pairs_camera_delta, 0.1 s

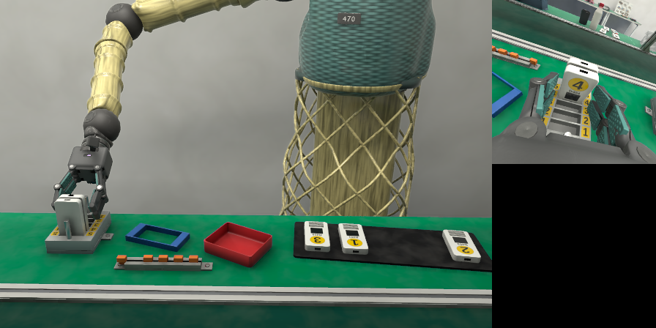R -356 91 933, -2 79 -61, -100 -3 0, 63. Base. Camera 1257, 0 -93 -37

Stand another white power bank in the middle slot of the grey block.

position x=-1 y=-7 z=+3 rotation rx=+0.0 ry=+0.0 rz=+0.1 | base forward=+0 left=+0 turn_left=+0.0
